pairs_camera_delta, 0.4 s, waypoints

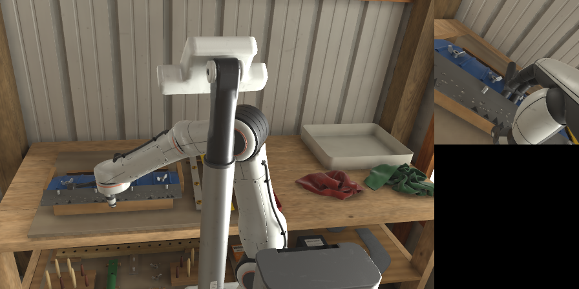R -353 169 1286, -12 69 71, -15 -72 68, 57, tips 22 31 176, 34 109 178, 9 109 178, -14 58 82, -30 58 75. Base. Camera 861, 6 -88 -47

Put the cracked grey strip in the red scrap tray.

position x=+1 y=-9 z=-5 rotation rx=-7.5 ry=+0.3 rz=-1.5 grip=-15 thumb thumb_x=+1 thumb_y=+15 thumb_z=-3 index index_x=-1 index_y=-12 index_z=-2 middle middle_x=-1 middle_y=-13 middle_z=-3 ring ring_x=+0 ring_y=+2 ring_z=-3 little little_x=+0 little_y=+2 little_z=-2 | base forward=+0 left=+0 turn_left=+0.0
